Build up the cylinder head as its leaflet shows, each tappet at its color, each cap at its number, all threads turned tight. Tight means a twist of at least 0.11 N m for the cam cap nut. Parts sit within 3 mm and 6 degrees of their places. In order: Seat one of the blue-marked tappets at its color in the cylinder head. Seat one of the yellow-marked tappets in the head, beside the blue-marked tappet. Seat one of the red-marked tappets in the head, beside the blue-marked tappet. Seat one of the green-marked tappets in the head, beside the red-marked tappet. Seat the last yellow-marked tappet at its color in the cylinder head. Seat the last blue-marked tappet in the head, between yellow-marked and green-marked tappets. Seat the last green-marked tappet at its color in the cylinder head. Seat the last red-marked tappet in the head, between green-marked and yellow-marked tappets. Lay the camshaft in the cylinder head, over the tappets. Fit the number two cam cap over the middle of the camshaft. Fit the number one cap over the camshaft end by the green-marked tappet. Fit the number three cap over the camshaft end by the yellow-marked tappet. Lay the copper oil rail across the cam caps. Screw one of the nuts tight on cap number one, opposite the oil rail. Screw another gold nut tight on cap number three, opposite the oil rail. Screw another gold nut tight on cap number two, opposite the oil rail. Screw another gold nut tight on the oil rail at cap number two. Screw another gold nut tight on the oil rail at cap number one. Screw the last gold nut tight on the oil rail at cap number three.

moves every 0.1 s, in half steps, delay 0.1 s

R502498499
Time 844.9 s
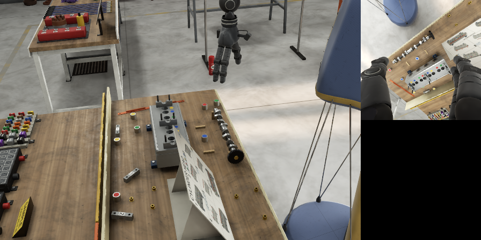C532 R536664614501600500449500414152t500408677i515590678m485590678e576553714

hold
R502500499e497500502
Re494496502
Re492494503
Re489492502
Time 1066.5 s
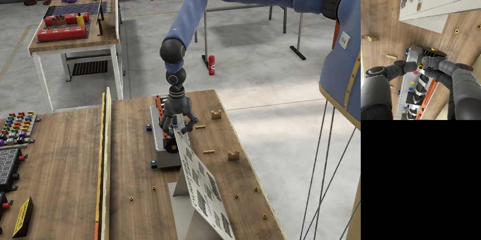C532 R484722588500600500406500466013t500481659i515513658m485519661e518597682

R503474498501498502500t500491500i500512502m500507499
R503448498500496500500e505470508
R509422492500488500500
R517406486500480500500i500503500
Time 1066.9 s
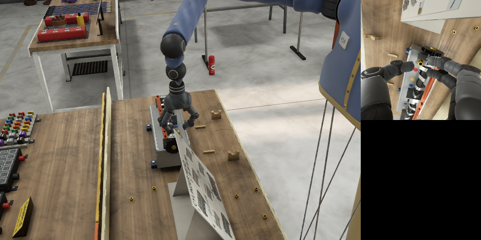C532 R484715588500600500407500464029t500473659i515524660m485525660e519594683

R531406470502474499500
R544414454502470499500e493446478
R558438436502466499500e485424459
R569462426502464499500e480408437
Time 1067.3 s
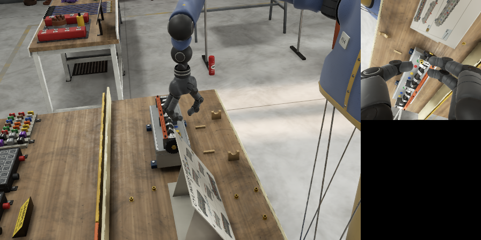C532 R491696581499600500416499446032t500472659i515526660m485526660e519583681

R576480422501462497500e476434427
R579492420501460497500e473472434
R578500423499458498500e472494432
R577500421499456498500e471496426
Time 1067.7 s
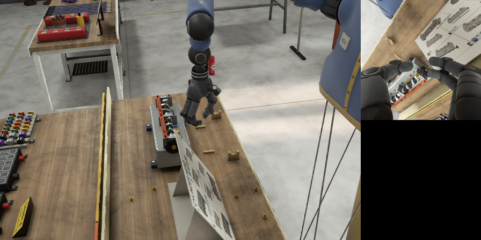C532 R507693564499600501435500424032t500472659i515526660m485526660e513568666

R579498420499454498500e471496423
R579498420500452500500e472498418
R577500421500452500500e475500414
R579502420499452498500e478504407
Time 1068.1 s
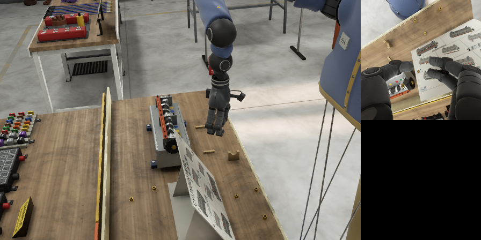C532 R523693548499600500466500406032t500472659i515526660m485526660e507566647

R577510421501452497500e477510403
R577522424501452497500e479516399
R573534426500454500500e483524397
R568544429498454501500e487538396
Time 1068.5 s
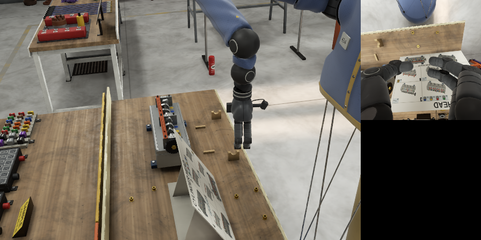C532 R540697531500600501501501400032t500472659i515526660m485526660e502567624

R564558437499454498500e488552408
R557572444499454498500e491562413
R548584452500458500500e491570424
R539590460500460500500e495576437
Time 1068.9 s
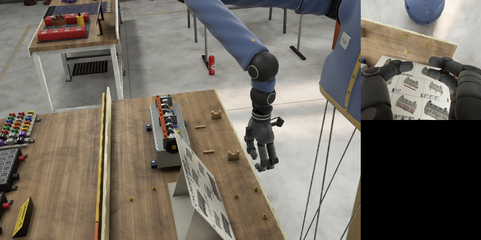C532 R552711518500600501535501406032t500472659i515526660m485526660e499577600

R532596469498460501500e498580446
R527598475498464501500e501580454
R520602482500466500500e501584466
R514602488500470500500
